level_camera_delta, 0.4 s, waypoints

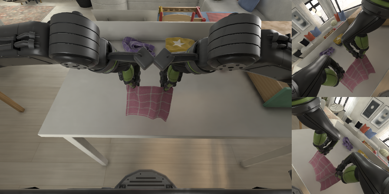R 61 312 271, -10 99 -4, -34 0 94, 0, tips 17 39 125, 22 51 126, 9 53 125, -11 42 119, -28 49 109. L -36 312 272, 10 99 -4, -34 0 -94, 0, tips 13 -46 122, 22 -56 127, 4 -58 123, -13 -51 122, -27 -53 109. Base. Head 0 54. Camera 1376, 0 81 59, 100 0 0

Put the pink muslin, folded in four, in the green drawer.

R501500500500500500500t505545471i496474486m496487493r500500500l500500500 L501500500500500500501t508465476i497531485m501507497r500500500l500500500 B491396500
